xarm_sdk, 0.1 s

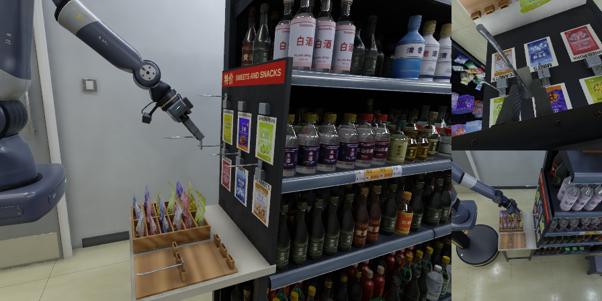R 568 -49 1081, 65 -9 -76, 5 100 -7, 21. Camera 370 -758 1203, 37 90 -22, 93 -37 3
arm.set_servo_cartesian([567.6, -49.2, 1081.1, -175.0, 40.5, -179.9])
arm.set_gripper_position(162)

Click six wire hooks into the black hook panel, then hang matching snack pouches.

arm.set_servo_cartesian([592.8, -37.2, 1123.0, -179.0, 40.0, -179.9])
arm.set_gripper_position(93)
